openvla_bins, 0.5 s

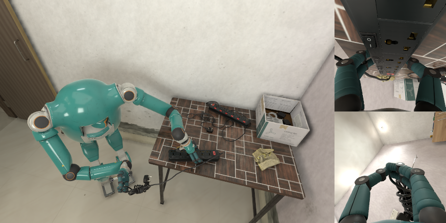R -224 369 884, 12 15 -98, 23 96 18, 0, tips 0 -5 142, 12 -1 139, -12 7 140. L 188 264 1108, 55 61 57, 0 -68 74, 62, tips 0 38 145, 12 -40 146, -12 -41 147. Camera 972, 0 -73 -68

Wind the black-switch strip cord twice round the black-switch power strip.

128 130 129 128 128 128 0 128 128 128 128 128 128 128 128 128 128 128 128 128 128 128 94 128 128 128 128 128 128 128 128 128
